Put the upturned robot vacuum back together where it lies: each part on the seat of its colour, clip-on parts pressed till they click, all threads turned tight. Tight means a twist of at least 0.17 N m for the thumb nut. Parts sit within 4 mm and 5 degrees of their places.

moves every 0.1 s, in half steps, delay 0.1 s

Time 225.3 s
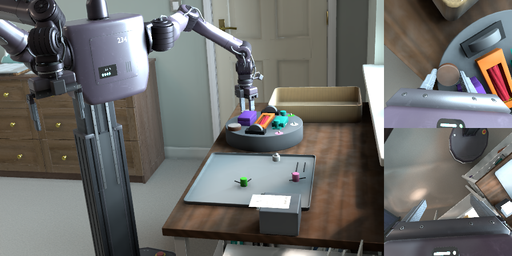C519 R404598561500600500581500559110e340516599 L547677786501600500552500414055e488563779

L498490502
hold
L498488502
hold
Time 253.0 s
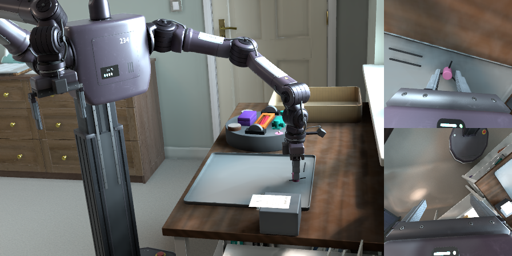C519 R405598561500600500581500559110e339516600 L574690643500600500490500400037e538587699

hold
L498498502500500500500
hold
L498498500
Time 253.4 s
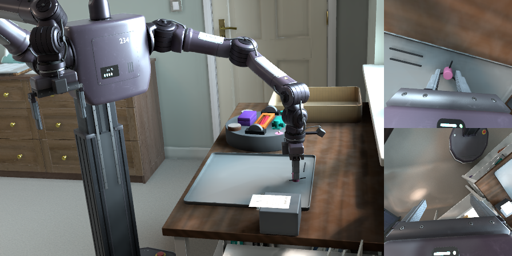C519 R405598561500600500581500559110e339516600 L574690643500600500490500400030e538587700

hold
L498496500
L498490500
L498480502
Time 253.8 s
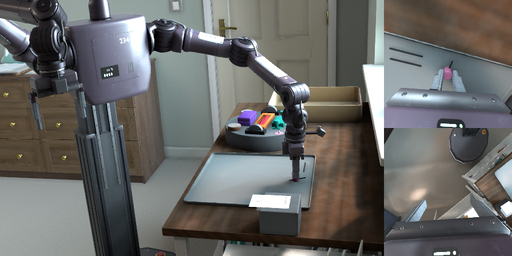C519 R405598561500600500581500559110e340516600 L574689643500600500490500401022e538587699

L498454509
L497430515500498500500
L497418535500494500500
L496418558500490502500
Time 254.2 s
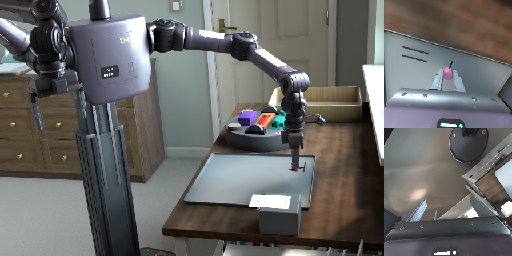C519 R405598561500600500581500559110e339516600 L574678645500600500491500400022e539583704

L497436579500486502500
L496458595500484500500
L495480601500482500500
L496494603500482502500
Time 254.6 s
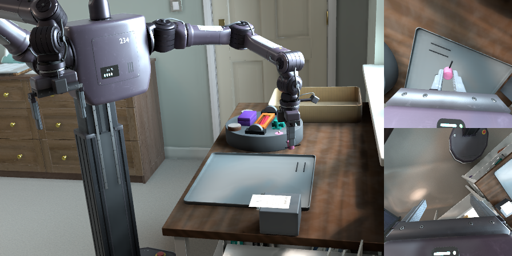C519 R405598561500600500581500559110e339516600 L573666664501600500502500400022e539576723

L497498601500482502500
L497498601500482500500
L496498603500482500500
L496498603500482500500
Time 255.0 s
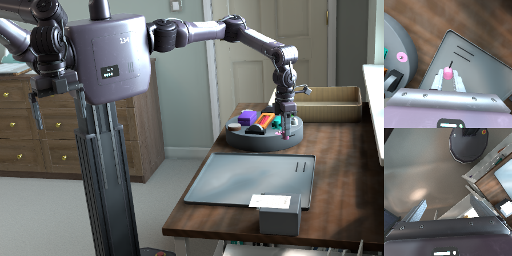C519 R405598561500600500581500559110e340516599 L572665690500600500518500402022e531571745

L495498601500482500500
L495498599500482500500
L497500591500484500500e469484544
L496500577500486500500
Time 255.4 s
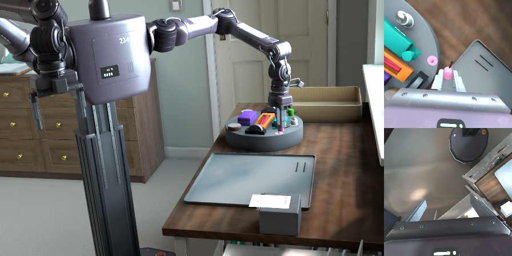C519 R405598562500600500581500559110e340516599 L572666712499600500531500405022e522565757

L497502552500490500500
L497506531502496500500
L499508515
L499508504
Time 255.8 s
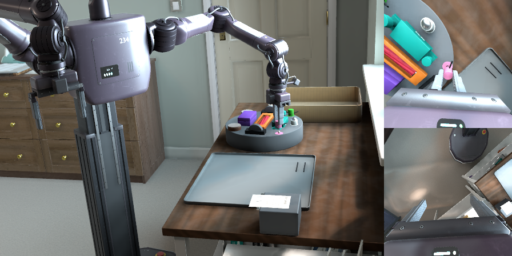C519 R405598561500600500581500559110e340516599 L572667720500600500536500407022e519564759

L496506501
L496502501
hold
hold
L498504500
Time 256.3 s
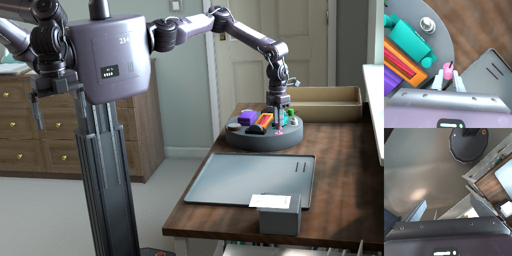C519 R405598561500600500581500559110e340516599 L572668720500600500536500407022e520564759

L500510500
L500512500
L498512500
L496518501
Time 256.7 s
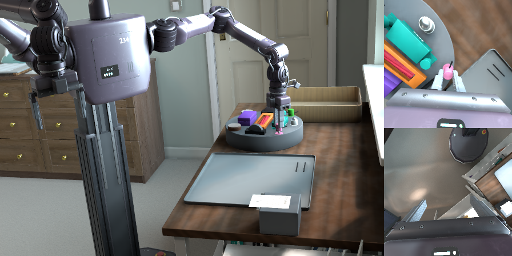C519 R405598561500600500581500559110e340516599 L572670720500600500536500407022e520565758

L496526501
L496528501
L496532501500500500500
L496536501
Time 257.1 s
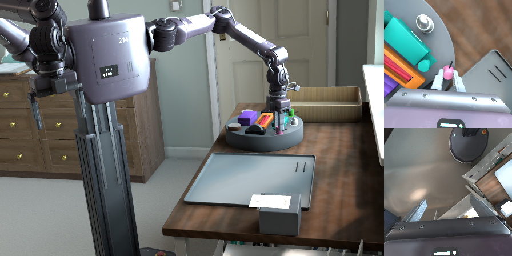C519 R404598561500600500581500559110e340516599 L572673720501600500536500407022e522565757

L496534501
L496524501
L496512501
L496504501
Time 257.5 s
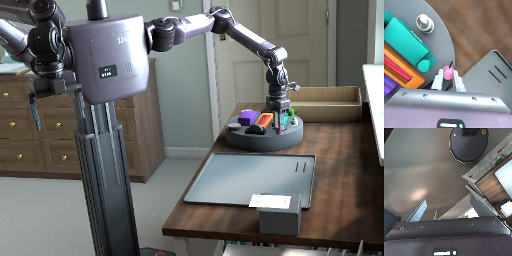C519 R404598561500600500581500559110e340516599 L572673720501600500536500407022e521565757

L496496501
L496494501
hold
hold
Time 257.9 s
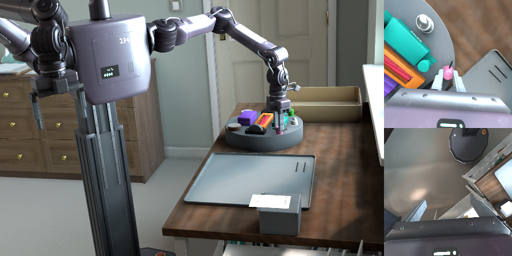C519 R405598561500600500581500559110e340516599 L572673720500600500536500407022e521565758

hold
L496494499500500500511
hold
hold
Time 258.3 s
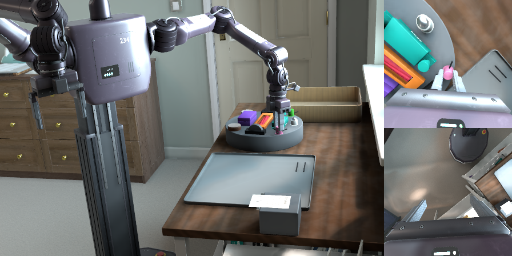C519 R405598561500600500581500559110e340516599 L572673720500600500536500407029e521565758

hold
L498496500
L500492500
L498484502
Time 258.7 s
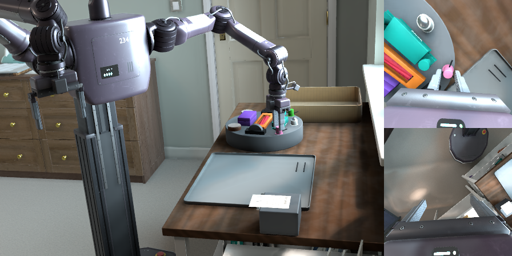C519 R405598561500600500581500559110e340516599 L572672720500600500536500407033e521564758

L497460507
L499436513500500500540
L500422531500500500540e473494526
L502418549500500500540e469486527
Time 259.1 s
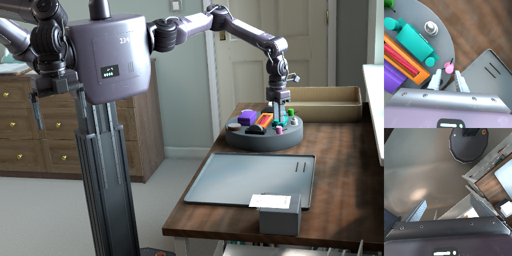C519 R405598561500600500581500559110e340516599 L572662722500600500536500407033e518563761

L505416560500500500540e472468520
L505418562500500502536e476450511
L504428546e482450504
L502440528e489460498
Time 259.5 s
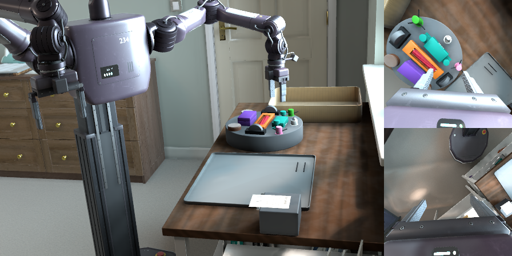C519 R405598562500600500581500559110e340516599 L574642735500600500536500407080e510553766

L501462514e497472495
L499484504e499484496
Le502496498
hold
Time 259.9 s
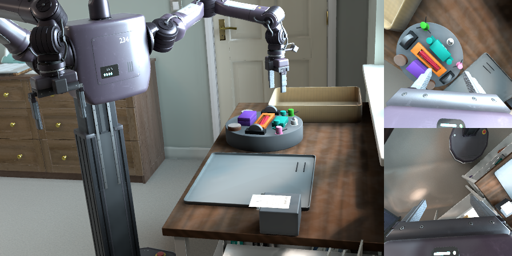C519 R405598561500600500581500559110e340516599 L574637737500600500536500407080e509549766

hold
hold
hold
hold
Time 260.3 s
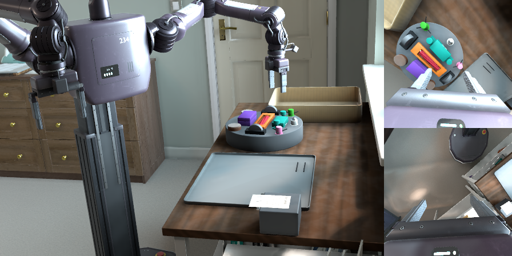C519 R405598561500600500581500559110e340516599 L574637737500600500536500407080e509549766

hold
hold
hold
hold
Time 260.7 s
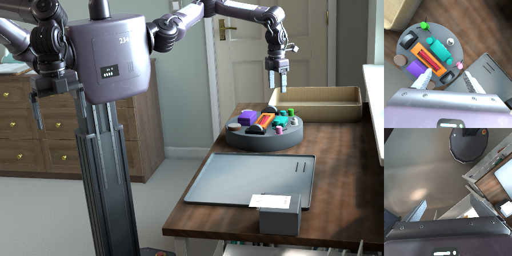C519 R405598561500600500581500559110e340516599 L574637737500600500536500407080e509549766

done
